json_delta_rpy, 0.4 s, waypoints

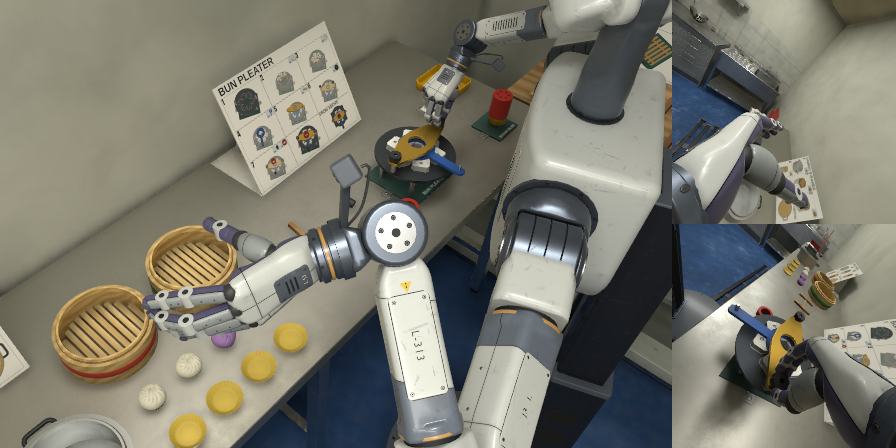R 334 -563 133, 0 0 -100, 38 93 0, 22, tips 15 27 124, 24 63 125, 6 64 126, -10 41 59, -21 39 53. L 438 474 667, 98 -4 -22, -3 -100 4, 96, tips 15 12 123, 21 -106 124, 4 -106 125, -13 -107 122, -28 -104 102. Base. Camera 158 839 1220, 20 -64 -74, -94 -35 4

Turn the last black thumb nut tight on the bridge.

{"right": {"position": {"x": 0.8, "y": 0.6, "z": 0.1}, "rotation": {"roll": -0.2, "pitch": 0.2, "yaw": -19.9}, "grip": 0.07, "thumb": {"thumb_x": 0.8, "thumb_y": 13.7, "thumb_z": -4.0}, "index": {"index_x": -1.1, "index_y": -6.3, "index_z": -1.8}, "middle": {"middle_x": -0.2, "middle_y": -8.1, "middle_z": -2.9}, "ring": {"ring_x": -0.4, "ring_y": 0.9, "ring_z": -2.8}, "little": {"little_x": 0.0, "little_y": 1.1, "little_z": -1.4}}, "left": {"position": {"x": 0.0, "y": 0.0, "z": -0.2}}, "base": {"forward": 0.1, "left": 0.1, "turn_left": 0.0}}
